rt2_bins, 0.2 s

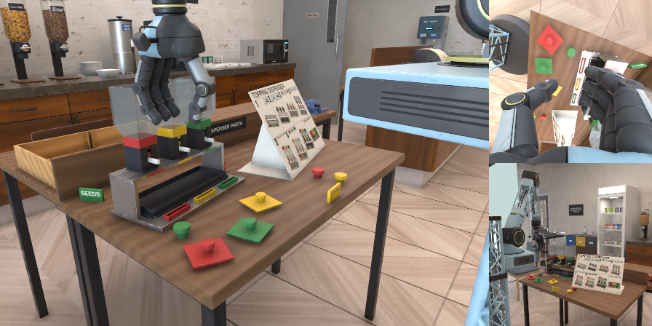R 449 382 280, 6 -5 -100, 88 47 3, 45, tips 0 -35 176, 30 33 178, 0 33 178, -30 33 178. Base. Camera -181 686 409, 76 -56 -33, -59 -81 -1

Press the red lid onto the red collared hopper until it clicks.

0 105 128 91 132 130 131 189 128 124 129 128 129 129 128 128 128 128 129 129 128 128 128
